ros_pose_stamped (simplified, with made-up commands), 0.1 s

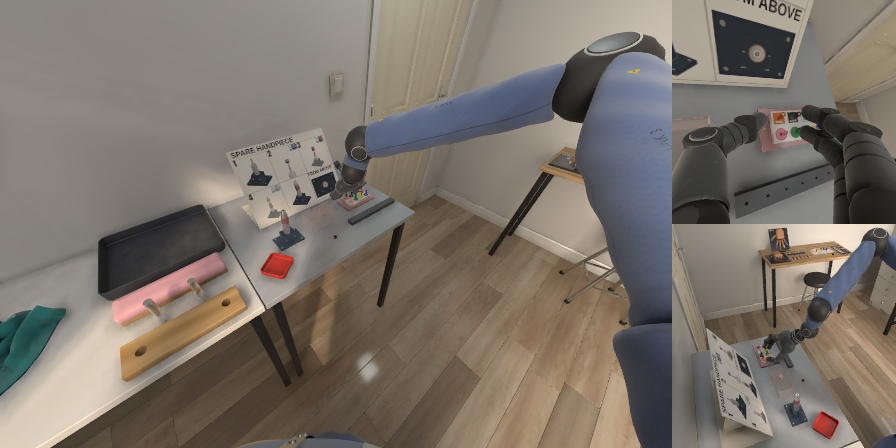R 936 29 88, 70 9 -71, 47 -81 35, 43, tips 0 -34 176, 15 32 178, -15 32 178. Base. Camera 141 3 597, 75 7 -66, 9 -100 0
pose: {position: {x: 0.9364, y: 0.0294, z: 0.0885}, orientation: {x: 0.875, y: 0.301, z: 0.372, w: 0.074}}
gripper: {position: 0.0431}
thumb: {thumb_x: 0.0000, thumb_y: -0.0335, thumb_z: 0.1763}
index: {index_x: 0.0152, index_y: 0.0319, index_z: 0.1778}
middle: {middle_x: -0.0152, middle_y: 0.0323, middle_z: 0.1781}
base: {forward: 0.0000, left: 0.0000, turn_left: 0.000}

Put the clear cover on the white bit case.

pose: {position: {x: 0.9355, y: 0.0493, z: 0.1043}, orientation: {x: 0.862, y: 0.318, z: 0.395, w: -0.012}}
gripper: {position: 0.0432}
thumb: {thumb_x: 0.0000, thumb_y: -0.0336, thumb_z: 0.1763}
index: {index_x: 0.0152, index_y: 0.0316, index_z: 0.1772}
middle: {middle_x: -0.0152, middle_y: 0.0325, middle_z: 0.1784}
